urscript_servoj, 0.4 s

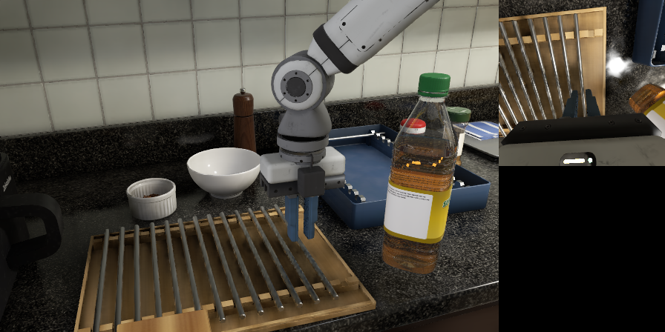R joints -54 43 90 0 47 55, 414 479 959, 0 0 -100, -3 -100 0, 14. Torso joints 569. Base. Camera -90 693 1294, 89 -24 -39, -28 -96 -3
servoj([-0.9347, 0.7450, 1.5769, 0.0032, 0.8213, 0.9646])
rq_move(222)
set_torso([0.569])
set_base([0.000, 0.000, 0.0000])

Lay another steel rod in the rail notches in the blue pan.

servoj([-0.9346, 0.7805, 1.5873, 0.0033, 0.7735, 0.9645])
